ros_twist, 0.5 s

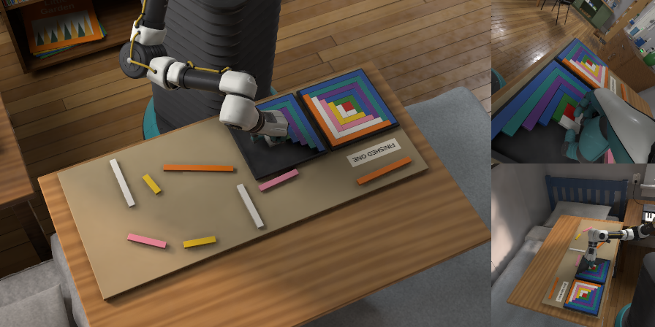R 412 -286 34, 0 0 -100, 44 90 0, 13, tips 18 28 107, 17 67 108, 7 44 74, -10 40 66, -21 39 59. Base. Camera 936 -1134 1563, -29 42 -86, 78 63 4

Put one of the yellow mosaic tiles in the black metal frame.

twist: {linear: {x: -0.017, y: -0.222, z: 0.028}, angular: {x: 0.00, y: 0.01, z: 0.30}}
gripper: {position: 0.013}
thumb: {thumb_x: 0.000, thumb_y: 0.000, thumb_z: 0.000}
index: {index_x: 0.000, index_y: 0.000, index_z: 0.000}
middle: {middle_x: 0.000, middle_y: 0.000, middle_z: 0.000}
ring: {ring_x: 0.000, ring_y: 0.000, ring_z: 0.000}
little: {little_x: 0.000, little_y: 0.000, little_z: 0.000}
cmd_vel: {linear: {x: 0.000, y: 0.000}, angular: {z: 0.000}}
